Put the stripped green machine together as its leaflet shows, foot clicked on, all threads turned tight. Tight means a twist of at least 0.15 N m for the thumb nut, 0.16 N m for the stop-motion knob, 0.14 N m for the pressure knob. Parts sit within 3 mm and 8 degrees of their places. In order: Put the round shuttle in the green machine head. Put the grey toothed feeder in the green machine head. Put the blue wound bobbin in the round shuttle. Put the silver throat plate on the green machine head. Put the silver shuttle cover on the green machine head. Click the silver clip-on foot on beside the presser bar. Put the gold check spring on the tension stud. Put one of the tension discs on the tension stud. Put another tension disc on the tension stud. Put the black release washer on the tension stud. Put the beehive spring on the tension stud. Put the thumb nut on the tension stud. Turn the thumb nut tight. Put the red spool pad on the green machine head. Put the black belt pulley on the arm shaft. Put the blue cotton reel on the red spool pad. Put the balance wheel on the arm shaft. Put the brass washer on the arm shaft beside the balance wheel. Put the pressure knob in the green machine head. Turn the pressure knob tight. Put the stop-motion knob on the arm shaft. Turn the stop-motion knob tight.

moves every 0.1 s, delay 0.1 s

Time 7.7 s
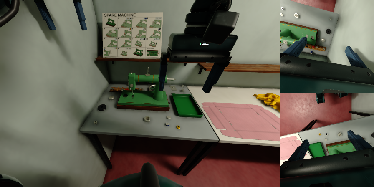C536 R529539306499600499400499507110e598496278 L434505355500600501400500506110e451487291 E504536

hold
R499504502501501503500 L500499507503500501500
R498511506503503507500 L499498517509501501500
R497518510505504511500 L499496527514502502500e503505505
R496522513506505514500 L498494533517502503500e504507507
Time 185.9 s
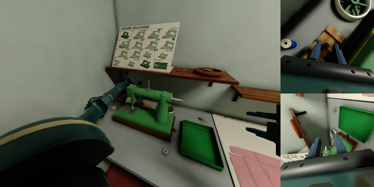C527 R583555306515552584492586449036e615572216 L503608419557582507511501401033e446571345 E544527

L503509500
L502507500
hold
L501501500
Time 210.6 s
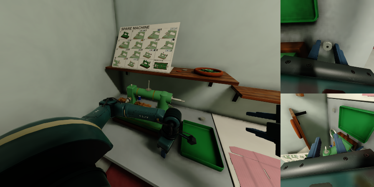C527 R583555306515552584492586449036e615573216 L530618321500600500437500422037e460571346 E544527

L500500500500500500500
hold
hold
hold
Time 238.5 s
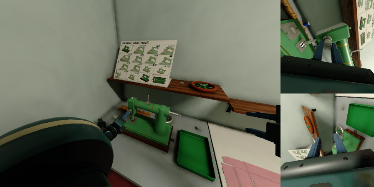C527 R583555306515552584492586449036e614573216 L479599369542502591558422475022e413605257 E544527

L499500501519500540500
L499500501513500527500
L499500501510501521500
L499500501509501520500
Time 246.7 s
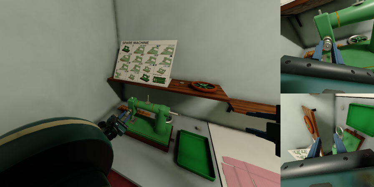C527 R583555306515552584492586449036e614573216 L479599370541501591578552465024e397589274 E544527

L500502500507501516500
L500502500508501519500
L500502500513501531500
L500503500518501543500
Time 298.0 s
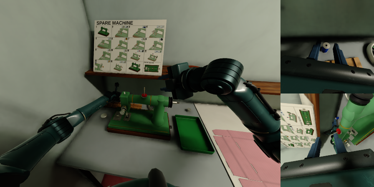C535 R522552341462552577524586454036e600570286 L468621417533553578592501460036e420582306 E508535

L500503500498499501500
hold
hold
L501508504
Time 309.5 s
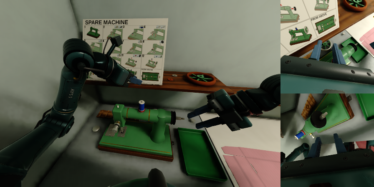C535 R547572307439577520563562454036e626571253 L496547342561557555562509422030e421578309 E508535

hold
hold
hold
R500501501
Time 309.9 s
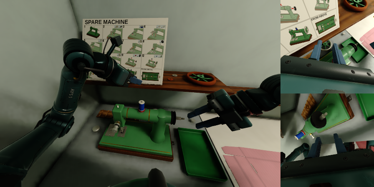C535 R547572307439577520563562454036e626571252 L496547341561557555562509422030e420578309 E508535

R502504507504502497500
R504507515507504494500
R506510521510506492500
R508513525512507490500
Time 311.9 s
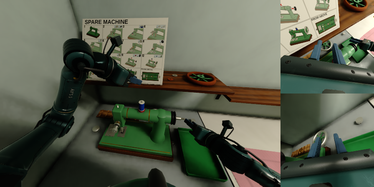C535 R565607333485536592590544497036e625581230 L496547341561557555562509422030e420578309 E508535

R503516502513488492500
R501516503511487492509
R499513505509485492500
R498512507507484492500
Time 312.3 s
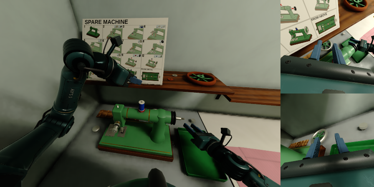C535 R566614334471522593592532521045e623585222 L496547341561557555562509422030e420578309 E508535

R497511510505484493500
R495511512504483493500
R493509514503483492500
R491508515502483491500
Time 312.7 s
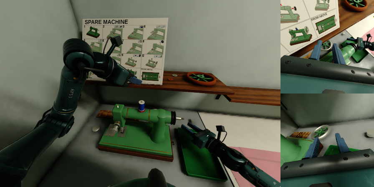C535 R564619339451519585587520545045e620590224 L496547341561557555562509422030e420578309 E508535

R490507516501483491500
R488507517499484491500
R485506519497485490500
R483505520496485489500
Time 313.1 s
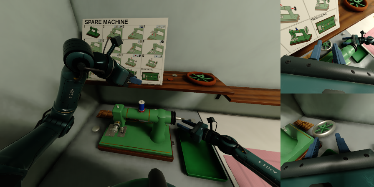C535 R559622346435526571575509565045e620589236 L496547341561557555562509422030e420578309 E508535

R482505520495486488500
R480504521495487487500
R478502521494488487500
R476501521493489486500
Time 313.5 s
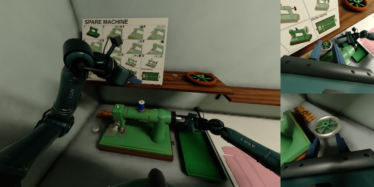C535 R551623355428542555561501579045e619583254 L496547341561557555562509422030e420578309 E508535

R475501521492490486500
R474501521492491485500
R474500519492492485500
R475499517492493485500
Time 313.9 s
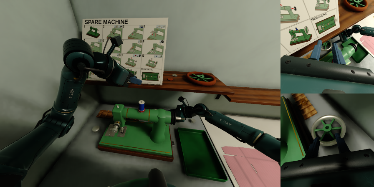C535 R541624362431560540550500587045e611576273 L496547341561557555562509422030e420578309 E508535

R477500515492494485500
R480500512493495487500
R485502509494496490500
R490505506496498493500
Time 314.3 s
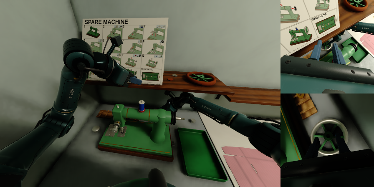C535 R531624369443578525541500591045e598569288 L496547341561557555562509422030e421578309 E508535

R495504503498499496500
hold
hold
hold
hold
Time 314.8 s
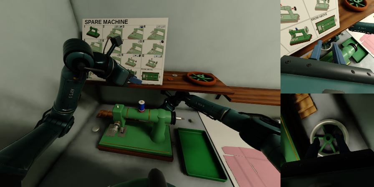C535 R529625370447582522539501592045e593568292 L496547341561557555562509422030e420578309 E508535

hold
hold
R499499499
hold
R500500500
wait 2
R498507501
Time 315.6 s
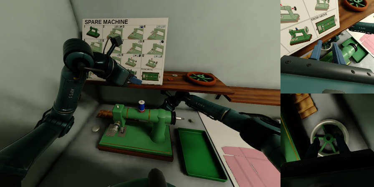C535 R529625370447582522539501592045e593568292 L496547341561557555562509422030e420578309 E508535

R497514502
R496517502
R496515502
R497512501
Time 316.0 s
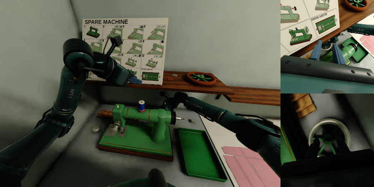C535 R528630371447582522539501592045e591570292 L496547341561557555562509422030e420578309 E508535

R498509501
R499505500
hold
hold
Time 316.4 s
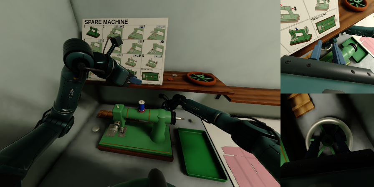C535 R527634371447582522539501592045e588572293 L496547341561557555562509422030e420578309 E508535

hold
R500500501500500500476
hold
hold
hold
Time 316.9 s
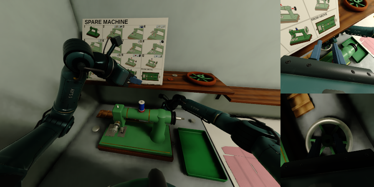C535 R526634371447582522539501592033e588572293 L496547341561557555562509422030e420578309 E508535

hold
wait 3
R503488499500500501500
R506476498499502502500
R508468500497505507500
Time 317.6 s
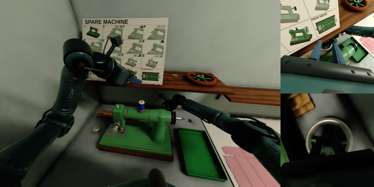C535 R527633370447582522539501592032e589572292 L496547341561557555562509422030e421578309 E508535

R510469498494508512500
R512476496492510514500
R512480494492511514500
R512484492492511514500
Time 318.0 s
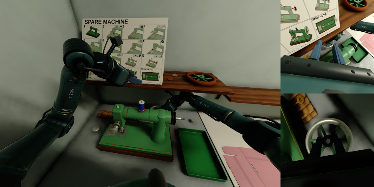C535 R531623370439576522546512588032e596569290 L496547341561557555562509422030e420578309 E508535

R513484491492510514500
R514486489491509514500
R514486488491510514500
R514487487492510514500e520502481
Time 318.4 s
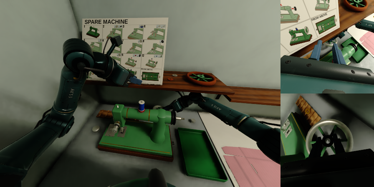C535 R537616366427565523555536575031e603571283 L496547341561557555562509422030e420578309 E508535

R514486486492510514500
R516487485492510514500
R515487484492510514500
R516487484492510515500
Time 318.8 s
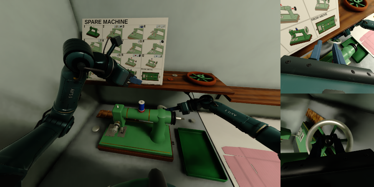C535 R543611360419552527557556561031e612573274 L496547341561557555562509422030e420578309 E508535

R516485483493510515500
R517485482493510515500
R516485481493509515500
R516485480494509516500
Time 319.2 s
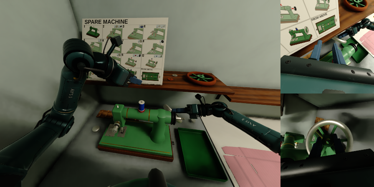C535 R550606353414538535551573545031e619574263 L496547341561557555562509422030e420578309 E508535

R515484479495510516500
R515483478496510516500
R514482476496509517500
R512481474497509517500
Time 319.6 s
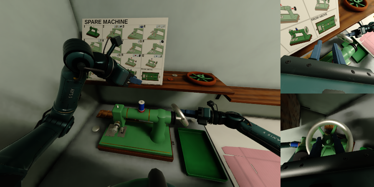C535 R556601346414524544541585533031e625575249 L496547341561557555562509422030e420578309 E508535

R510479472498509517500
R506478470499509517500
R502478468500509518500
R498479469501509517500
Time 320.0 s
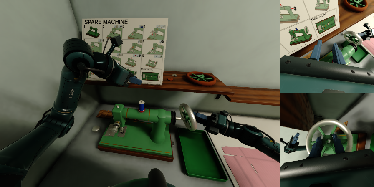C535 R562593333418504557521595524031e629572232 L496547341561557555562509422030e420578309 E508535

R496480472502508515500
R490485482502505510500
R486491492501502506500
R489494498
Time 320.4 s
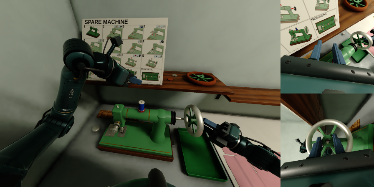C535 R561586323426489566506597524031e629572219 L496547341561557555562509422030e420578309 E508535

R496497499501500502500
hold
R500498500
R499497501500501501500
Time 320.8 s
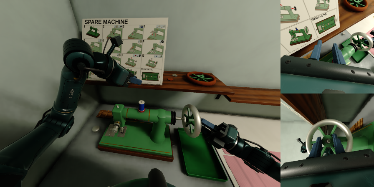C535 R557585321427486567504597524031e628574219 L496547341561557555562509422030e420578309 E508535

R497497501501505503500
R497496500501509504500
R496497499501508504500
R495497500
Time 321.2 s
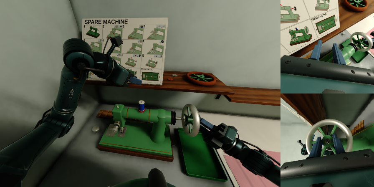C535 R557585322432484572503597524031e626578216 L496547341561557555562509422030e420578309 E508535

R495498501
R495498501
R494498500
R494498500
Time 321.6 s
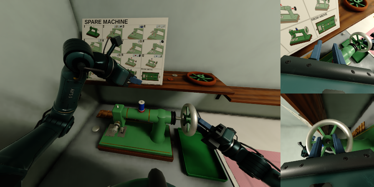C535 R555585322434484574503597524031e624582215 L496547341561557555562509422030e420578309 E508535

R494498501
R494498501
R494498500
R495498500
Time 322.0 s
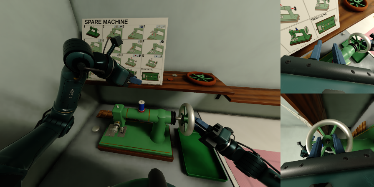C535 R552585322434484574503597524031e623584216 L496547341561557555562509422030e420578309 E508535

R495498501
R494498501
R494498500
R492498500
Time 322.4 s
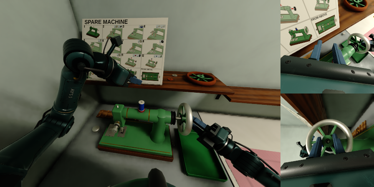C535 R551585323434484574503597524031e623585217 L496547341561557555562509422030e420578309 E508535

R490498501
R499498499
hold
hold
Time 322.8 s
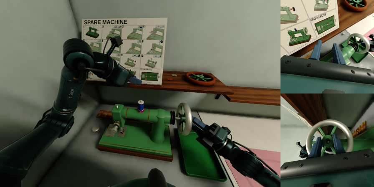C535 R550585323435483574503597524031e622585217 L496547341561557555562510422030e420578309 E508535

hold
hold
hold
R501497499501502502500
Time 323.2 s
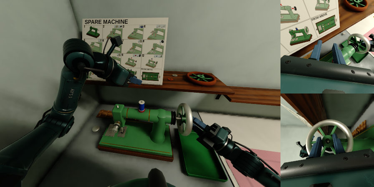C535 R550585323434484574503597524031e623585217 L496547341561557555562509422030e420578309 E508535

R502497499501504503500
R501496498
R500498498
hold
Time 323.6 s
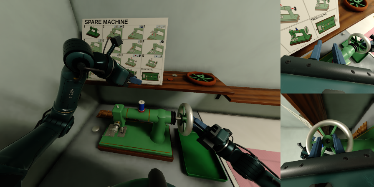C535 R551584322437482576502597524031e621587215 L496547341561557555562509422030e420578309 E508535

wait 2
R499498499
R498498500
R497498500501501501500
R495498501
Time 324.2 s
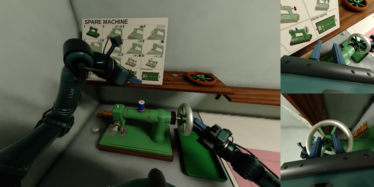C535 R551584322437482576502597524031e621587215 L496547341561557555562509422030e420578309 E508535

R493498501
R491497501
R499498500
hold
